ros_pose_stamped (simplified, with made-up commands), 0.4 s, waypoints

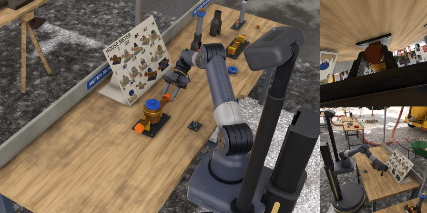R 480 -251 56, 0 82 -57, -100 -1 -1, 38. Base. Camera -198 1167 1314, 34 -68 -64, -87 -49 6
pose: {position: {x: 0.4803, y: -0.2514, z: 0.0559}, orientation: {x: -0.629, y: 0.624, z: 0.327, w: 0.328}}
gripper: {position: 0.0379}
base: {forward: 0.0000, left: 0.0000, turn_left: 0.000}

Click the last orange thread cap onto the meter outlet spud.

pose: {position: {x: 0.4809, y: -0.2465, z: 0.0555}, orientation: {x: -0.633, y: 0.620, z: 0.326, w: 0.329}}
gripper: {position: 0.0000}
base: {forward: 0.0000, left: -0.0001, turn_left: 0.000}
